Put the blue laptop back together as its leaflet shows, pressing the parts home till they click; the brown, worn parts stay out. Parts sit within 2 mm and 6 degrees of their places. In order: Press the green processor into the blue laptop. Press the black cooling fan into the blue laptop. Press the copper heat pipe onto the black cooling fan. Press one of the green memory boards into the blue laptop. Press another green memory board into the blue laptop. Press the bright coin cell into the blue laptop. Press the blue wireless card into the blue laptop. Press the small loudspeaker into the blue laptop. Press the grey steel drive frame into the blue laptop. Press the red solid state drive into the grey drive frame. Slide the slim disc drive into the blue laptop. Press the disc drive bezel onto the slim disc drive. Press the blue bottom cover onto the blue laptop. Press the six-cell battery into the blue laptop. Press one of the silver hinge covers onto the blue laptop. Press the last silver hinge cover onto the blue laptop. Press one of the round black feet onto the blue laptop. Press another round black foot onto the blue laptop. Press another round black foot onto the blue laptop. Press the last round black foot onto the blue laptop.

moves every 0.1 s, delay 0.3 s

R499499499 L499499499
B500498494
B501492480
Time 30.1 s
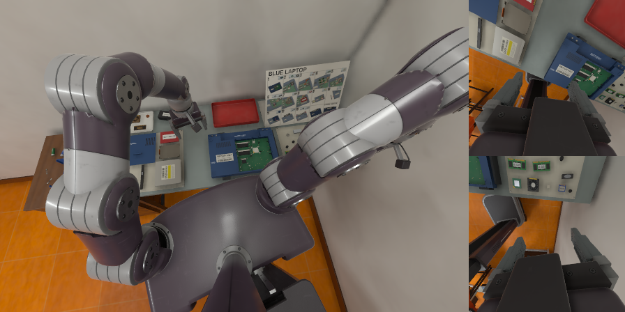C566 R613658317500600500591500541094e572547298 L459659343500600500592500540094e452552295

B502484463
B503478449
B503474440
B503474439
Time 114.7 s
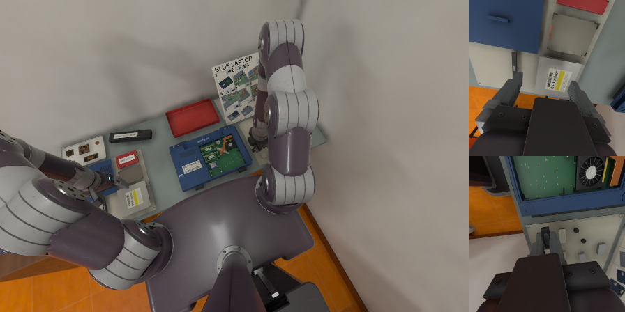C566 R521699342501600500454500589015e521571345 L376694292500600500592500540094e394571279

R454499474
R454499474499501501500
R453499473499502501500
R455500474
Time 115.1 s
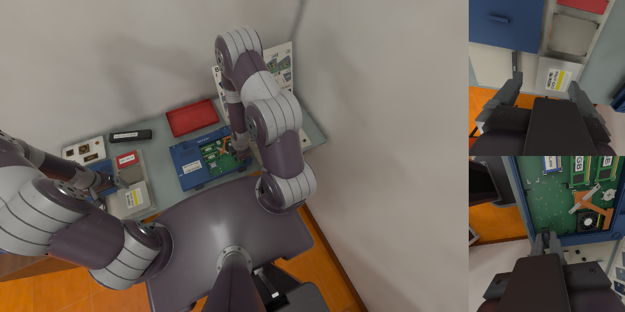C566 R501699331501600501457499590015e498572336 L376694292500600500592500540094e394571279

R464505480
R475510486499501501500
R487507493
hold
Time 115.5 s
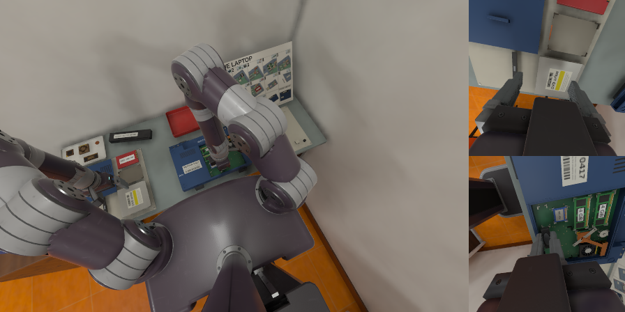C566 R483699320501600501458500591015e481572322 L376694292500600500592500540094e394571280

hold
hold
R501500499
hold
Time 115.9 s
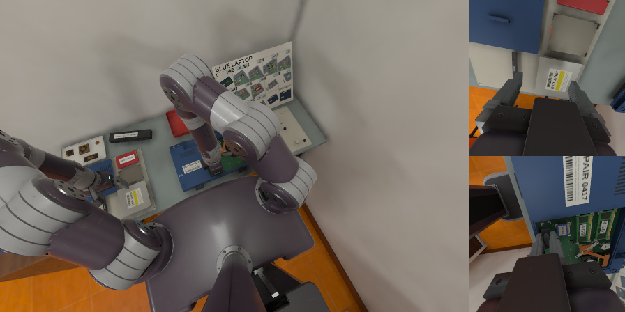C566 R479701318500600500459500591015e478574320 L376694292500600500592500540094e394571279

hold
hold
hold
hold
hold
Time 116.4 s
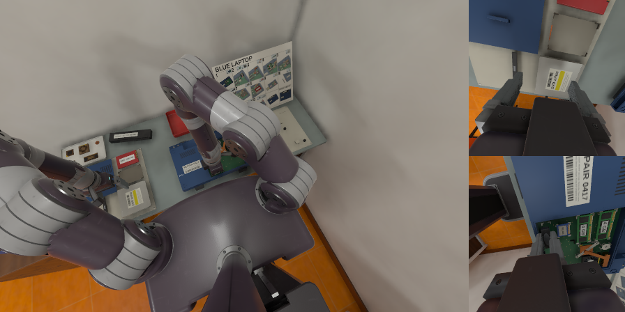C566 R479702318500600500459500591015e478574320 L376694292500600500592500540094e394571279

hold
R502499500
hold
R502500500
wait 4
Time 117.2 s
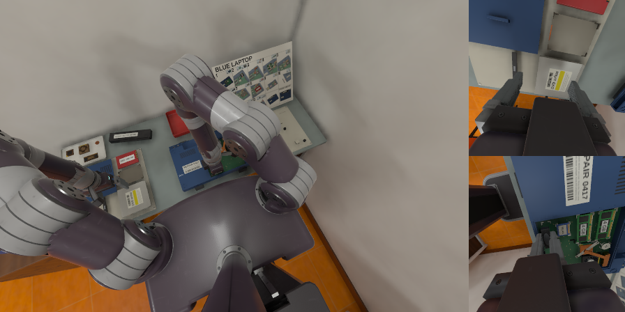C566 R479702318500600500459500591015e478574320 L376694292500600500592500540094e394571279

hold
R501507500
R501514501
R501514501
R501511500
R500511499501500501500
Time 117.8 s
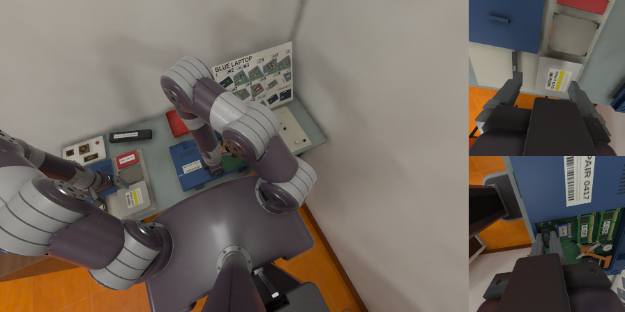C566 R479705319500600500459500591015e477578321 L376694292500600500592500540094e394571279

R502513499
R502512499
hold
R502512499
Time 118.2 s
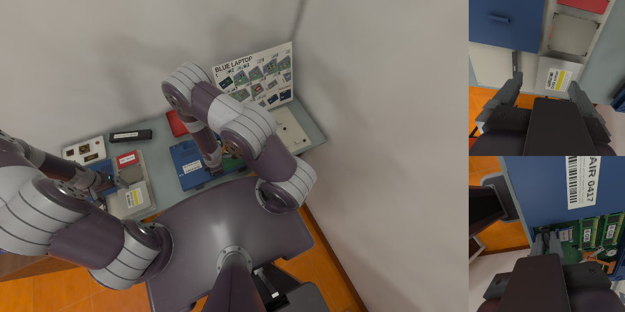C566 R479708319499600501459499591015e476580323 L376694293500600500592500540094e394571280

hold
R502511499
R502506499
R502500499499500500510
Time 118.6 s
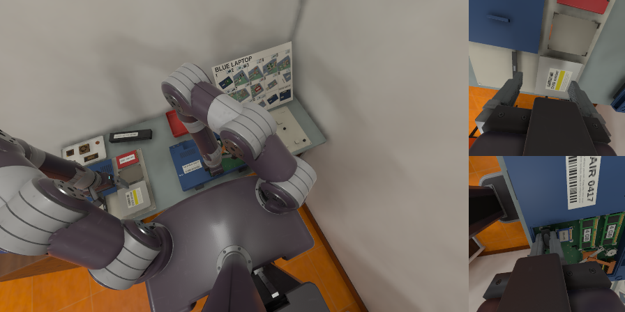C566 R479708319499600501459499591015e476580323 L376695293500600500592500540094e394571280

R502499499499500500503
R501498500500500500500
R502493499
R503487500 L501499501500500500460
R511483507 L495503511500500500460
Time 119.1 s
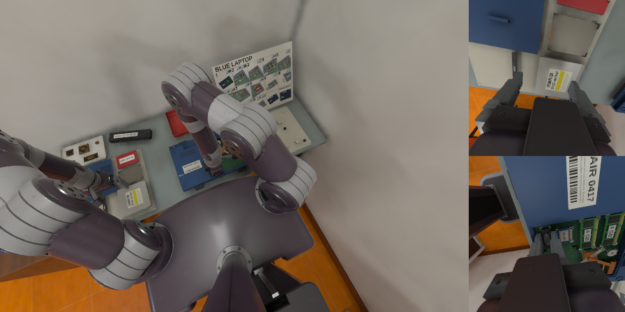C566 R479707319500600500459500591018e476580322 L376694292500600500592500540094e394571279

R522483514500500500522 L488507523500500500460
R534488522 L481510534500500500460
R542493528 L478513539500500501466
R545496530 L482516533
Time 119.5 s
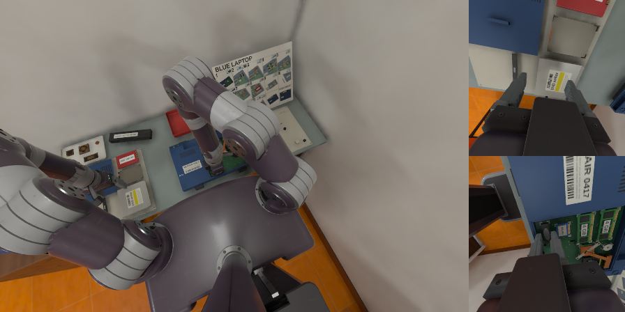C566 R482702321499600501459499591020e482574325 L374696296501600500592499540054e393574283

R546496530 L489516522
R546495529 L495510510
R546495530 L499503503
R546496530
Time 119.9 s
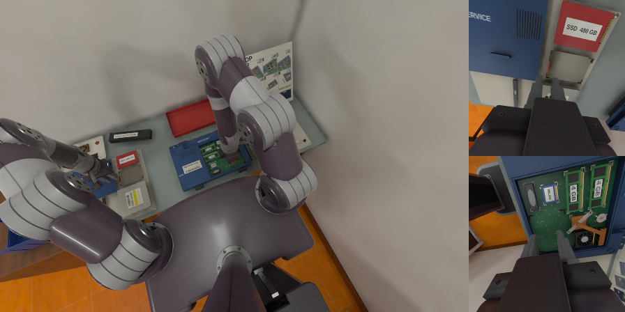C566 R500699333499600500459500591040e502571338 L365702310501600499592500540020e391585288

R544496530500500499500
R537497526
R529497520
R525496519
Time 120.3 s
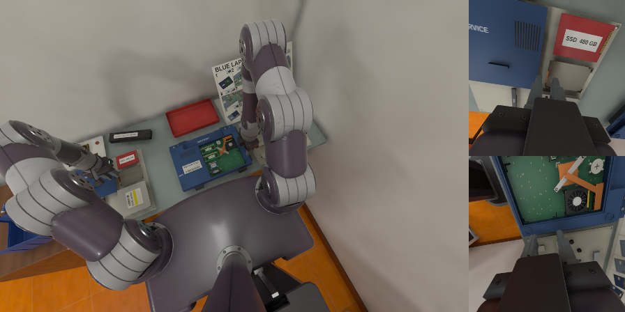C566 R519697347499600500459500591040e524569344 L364704312500600500592500540020e391586289

R526496520
R530496522
R532496523
R533497522
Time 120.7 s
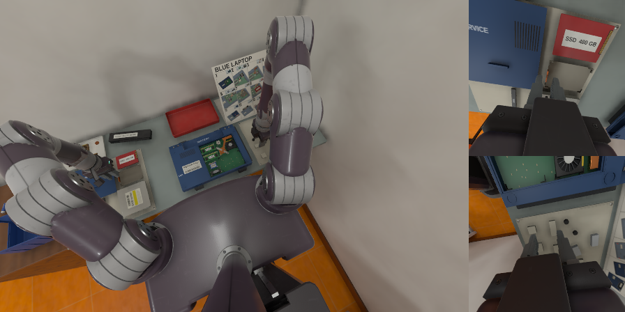C566 R532696355500600500459500591040e534569346 L364704312500600500592500540020e391586289

R532497521
R526497517
R518498512
R510498506
